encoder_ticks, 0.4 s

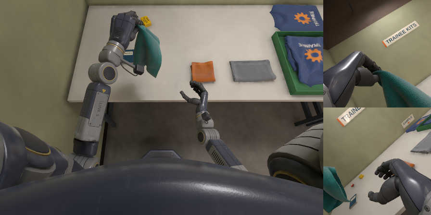R joints -29 -23 8 80 30 29 58, 433 -119 208, 70 69 -20, 71 -70 8, 50, tips 16 15 124, 21 79 125, 4 80 125, -13 81 122, -27 82 109. L joints 54 7 -65 102 -139 12 148, 577 85 427, 80 -29 -53, -50 18 -85, 0, tips 14 -41 125, 24 -53 127, 5 -53 126, -13 -47 121, -28 -49 110. Torso joints 820. Base. Head 0 69. Camera 88 0 855, 36 0 -93, 0 -100 0
1723,1782,2134,2960,2385,2380,2707,50,16,15,124,21,79,125,4,80,125,-13,81,122,-27,82,109,2660,2131,1306,3213,461,2185,3727,0,14,-41,125,24,-53,127,5,-53,126,-13,-47,121,-28,-49,110,820,0,0,2048,2047,2830

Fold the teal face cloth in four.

1667,1869,2132,2875,2353,2409,2756,50,15,14,124,21,80,125,4,80,125,-13,81,122,-27,83,109,2662,2131,1305,3214,463,2186,3725,0,19,-73,110,19,-34,118,5,-43,121,-13,-47,121,-28,-49,109,820,0,0,2048,2047,2830
